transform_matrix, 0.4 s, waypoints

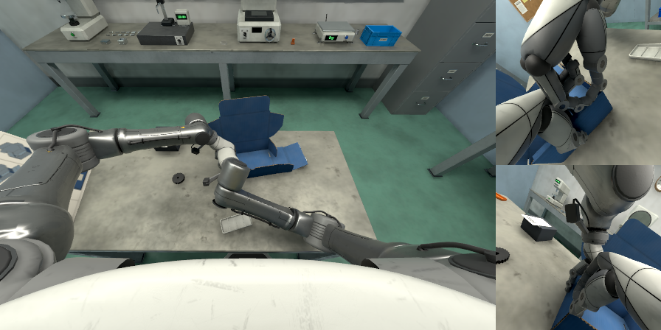R 513 102 91, 21 10 -97, 94 24 23, 0, tips 19 44 122, 20 53 124, 7 48 70, -11 46 63. L 563 105 37, -1 11 -99, 2 99 11, 6, tips 17 -38 134, 25 -61 134, 7 -59 133, -11 -47 59. Base. Head 0 56. Camera 126 2 676, 56 0 -83, 0 -100 0
right matrix: -0.254 0.944 0.213 0.513 0.966 0.238 0.097 0.102 0.041 0.230 -0.972 0.091; gripper: 0.000; thumb: 0.019 0.044 0.122; index: 0.020 0.053 0.124; middle: 0.007 0.048 0.070; ring: -0.011 0.046 0.063
left matrix: -1.000 0.020 -0.012 0.563 0.018 0.994 0.112 0.105 0.014 0.112 -0.994 0.037; gripper: 0.006; thumb: 0.017 -0.038 0.134; index: 0.025 -0.061 0.134; middle: 0.007 -0.059 0.133; ring: -0.011 -0.047 0.059
base: 0.000 0.000 0.000
head: 0.001 0.978

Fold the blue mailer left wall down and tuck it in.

right matrix: -0.301 0.929 0.218 0.514 0.952 0.277 0.132 0.091 0.063 0.247 -0.967 0.090; thumb: 0.021 0.066 0.111; index: 0.025 0.034 0.109; middle: 0.007 0.048 0.071; ring: -0.010 0.045 0.062
left matrix: -1.000 0.014 0.002 0.562 0.014 0.993 0.118 0.105 0.000 0.118 -0.993 0.035; gripper: 0.000; thumb: 0.018 -0.048 0.131; index: 0.024 -0.056 0.132; middle: 0.006 -0.058 0.133; ring: -0.011 -0.046 0.060
